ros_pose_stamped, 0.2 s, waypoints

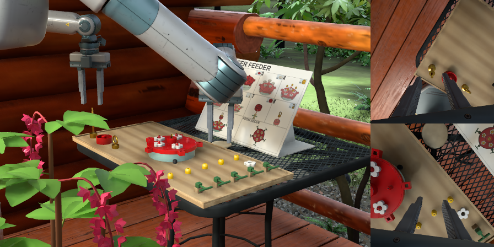R 595 -351 809, 0 1 -100, 30 -95 -1, 47. L 571 131 876, 0 0 -100, 31 -95 0, 49. Camera -816 -1031 1292, 84 48 -27, 50 -87 0
right_pose: {position: {x: 0.5946, y: -0.3514, z: 0.8087}, orientation: {x: -0.988, y: -0.154, z: 0.000, w: 0.003}}
right_gripper: {position: 0.0465}
left_pose: {position: {x: 0.5710, y: 0.1311, z: 0.8756}, orientation: {x: 0.987, y: 0.158, z: 0.000, w: 0.002}}
left_gripper: {position: 0.0492}

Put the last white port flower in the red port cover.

right_pose: {position: {x: 0.5906, y: -0.4180, z: 0.7985}, orientation: {x: -0.999, y: -0.036, z: -0.001, w: -0.001}}
right_gripper: {position: 0.0495}
left_pose: {position: {x: 0.5711, y: 0.1311, z: 0.8759}, orientation: {x: 0.987, y: 0.158, z: 0.000, w: 0.002}}
